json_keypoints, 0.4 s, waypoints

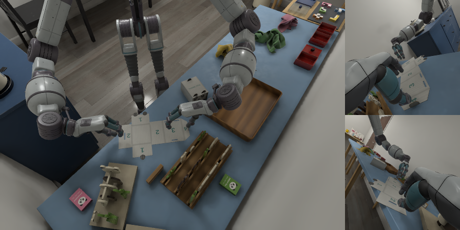R 630 -207 860, 8 54 -84, 13 83 54, 13, tips 21 41 153, 30 74 155, 6 75 155. L 653 76 862, 5 -40 -91, 4 91 -40, 80, tips 21 -8 153, 30 -108 155, 6 -108 154. Base. Camera 1099 -62 1631, -54 13 -83, 23 97 0
{"right": {"points": [620.5, -271.6, 960.5, 628.1, -220.9, 850.7, 632.2, -193.6, 868.5], "thumb": [21.1, 41.4, 152.7], "index": [29.6, 74.4, 154.5], "middle": [5.9, 74.8, 154.5]}, "left": {"points": [647.0, 124.7, 971.2, 654.8, 121.9, 841.5, 650.5, 30.8, 881.5], "thumb": [21.2, -8.2, 153.3], "index": [29.8, -108.1, 154.6], "middle": [5.8, -108.2, 154.5]}, "base": [0.0, 0.0, 0.000]}

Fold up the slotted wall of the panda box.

{"right": {"points": [620.5, -271.6, 960.2, 627.9, -221.2, 850.3, 632.2, -193.4, 868.4], "thumb": [20.9, 41.3, 152.7], "index": [29.6, 74.6, 154.6], "middle": [5.9, 75.0, 154.6]}, "left": {"points": [642.5, 96.3, 971.9, 655.1, 120.3, 837.5, 651.7, -4.9, 880.0], "thumb": [21.2, 9.8, 153.3], "index": [29.9, -123.8, 154.7], "middle": [5.8, -125.9, 154.6]}}
